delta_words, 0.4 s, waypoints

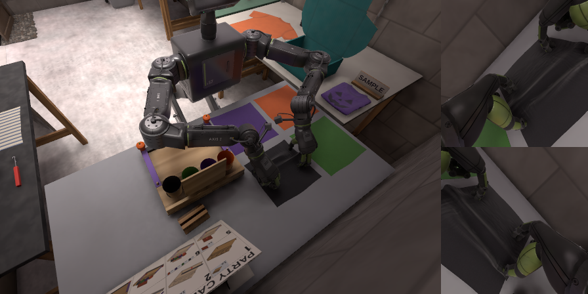R 183 710 332, 0 100 0, 73 0 -68, 65, tips 15 6 124, 24 87 125, 7 85 125, -10 40 64, -22 39 59. L 328 710 433, 0 100 0, -33 1 94, 67, tips 15 -5 125, 24 -88 125, 7 -87 125, -10 -40 66, -22 -39 60. Base. Camera 725, 1 83 56, 100 -1 0

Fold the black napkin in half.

R down 4 tipaway 0 close 2t500503501i500499500m500502501r500500502l500500500 L down 2 tipaway 0 close 1t501495500i500499500m500496500r500500500l500500500 B500500500
